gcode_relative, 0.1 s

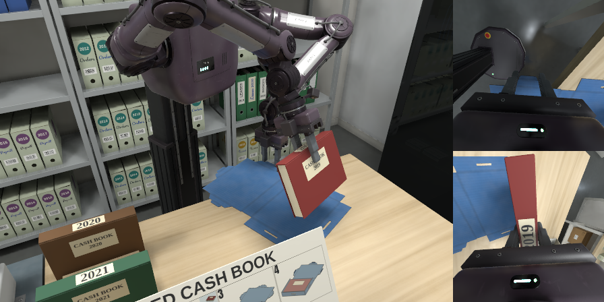R 490 -22 216, 45 -1 -89, 89 -4 45, 32. L 254 150 13, 4 0 -100, 100 2 4, 43. Base. Camera 821 -669 693, -58 61 -54, 74 68 -3

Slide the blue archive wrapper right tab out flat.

T1 G91 G1 X-2.0 Y2.5 Z-5.7 A-0.2 B-1.6 C0.5 S0.2
T2 G91 G1 X-0.2 Y0.0 Z0.7 A0.0 B0.0 C0.0 S62.9
